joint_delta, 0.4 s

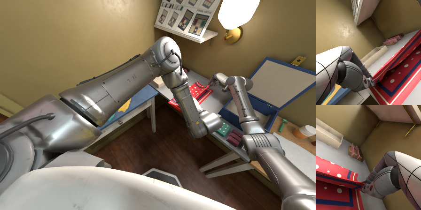R joints 43 22 -14 70 54 -47 -25, 851 -190 69, 35 26 -90, 72 54 43, 0, tips 17 43 135, 18 55 136, 7 49 68, -11 47 60. L joints 99 3 -121 103 59 -107 165, 586 -36 69, 42 31 -85, -69 -50 -52, 0, tips 17 -44 135, 18 -54 135, 7 -49 68, -11 -46 60. Torso joints 690. Base. Camera 129 19 603, 60 18 -78, 28 -96 0

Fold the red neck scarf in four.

R474513499492521500470500t505540478i508462476m500499501r500500500 L449449499439486484499501t506458477i508539476m500501501r500501501
